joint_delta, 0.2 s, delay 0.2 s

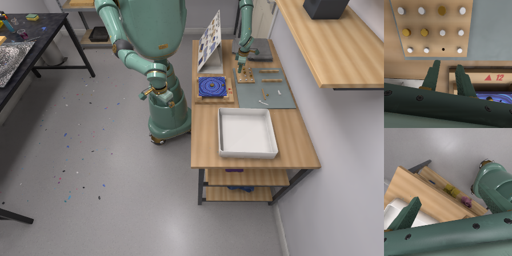R joints 65 3 -32 45 75 -127 -51, 598 -153 1058, 0 0 -100, -89 -45 0, 110. L joints 50 75 -86 95 92 -65 -84, 334 462 896, -1 0 -100, 80 -60 -1, 30. Torso joints 472. Base. Camera 1249 -269 1797, -54 22 -82, 39 92 -2

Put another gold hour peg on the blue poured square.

R500500500499499501500500 L455527501413547581469500 B500500500
